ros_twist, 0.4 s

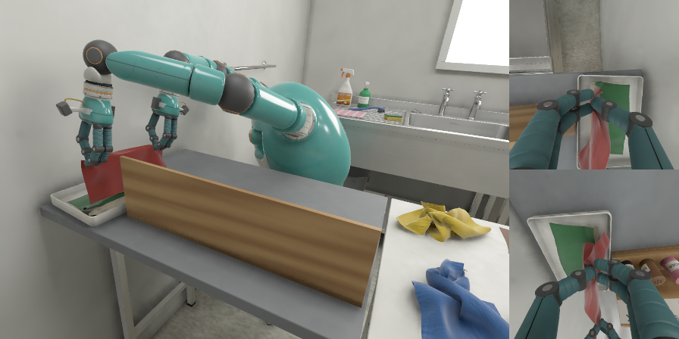R 524 266 146, 26 16 -95, -67 74 -7, 0, tips 0 -6 142, 12 8 144, -12 9 145. L 667 403 157, 21 10 -97, 68 -73 7, 0, tips 0 5 141, 12 -9 145, -12 -8 144. Base. Camera 463 1129 425, -24 -89 -38, -97 24 5

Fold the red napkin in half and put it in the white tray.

right_twist: {linear: {x: 0.024, y: -0.098, z: 0.033}, angular: {x: -0.12, y: 0.09, z: -0.50}}
right_gripper: {position: 0.000}
right_thumb: {thumb_x: 0.000, thumb_y: 0.000, thumb_z: 0.000}
right_index: {index_x: 0.000, index_y: 0.000, index_z: 0.000}
right_middle: {middle_x: 0.000, middle_y: 0.000, middle_z: 0.000}
left_twist: {linear: {x: 0.022, y: -0.099, z: 0.020}, angular: {x: -0.14, y: -0.02, z: -0.04}}
left_gripper: {position: 0.000}
left_thumb: {thumb_x: 0.000, thumb_y: 0.000, thumb_z: 0.000}
left_index: {index_x: 0.000, index_y: 0.000, index_z: 0.000}
left_middle: {middle_x: 0.000, middle_y: 0.000, middle_z: 0.000}
cmd_vel: {linear: {x: 0.000, y: 0.000}, angular: {z: 0.000}}
